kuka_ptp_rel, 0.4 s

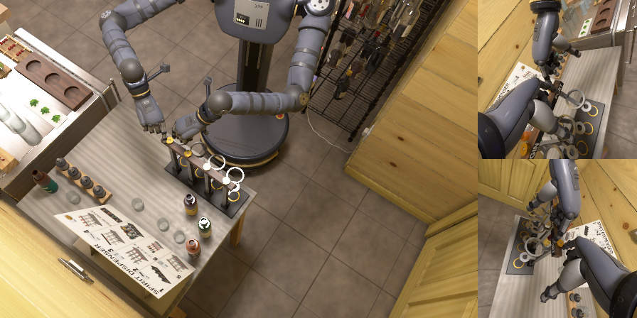R joints 67 48 -54 98 77 -72 -2, 583 -195 281, 1 -1 -100, 71 70 0, 74, tips 15 -12 123, 10 110 121, 6 43 74, -10 40 66, -21 39 60. L joints 66 3 -47 76 58 -83 -8, 589 -86 287, 0 0 -100, -46 89 0, 67, tips 15 12 123, 21 -96 127, 6 -44 74, -10 -40 66, -21 -39 60. Torso joints 740. Base. Camera 1161 193 1463, -41 -7 -91, -26 96 4

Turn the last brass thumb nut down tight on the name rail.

R: PTP_REL {A1 -0.41, A2 1.68, A3 -0.28, A4 2.60, A5 0.29, A6 0.47, A7 1.24}
R: GRIP(61.3)
R: SET_index({index_x 2.9, index_y -5.7, index_z 1.6})
L: PTP_REL {A1 1.03, A2 -0.82, A3 0.23, A4 -3.30, A5 0.38, A6 0.83, A7 -1.86}
L: GRIP(79.0)
L: SET_index({index_x -3.7, index_y -1.7, index_z -1.8})
SET_base({forward -0.1, left 0.0, turn_left 0.04})
